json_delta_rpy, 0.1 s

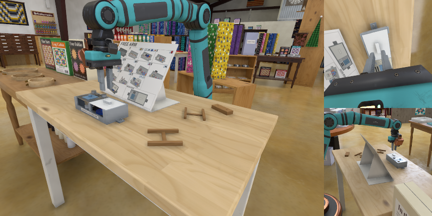R 806 -106 117, 0 0 -100, 100 -9 0, 19. Base. Camera 1200 398 277, -78 -52 -36, -56 82 4

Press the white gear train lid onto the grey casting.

{"arm": {"position": {"x": 0.1, "y": 0.9, "z": 10.1}, "grip": 0.54}}
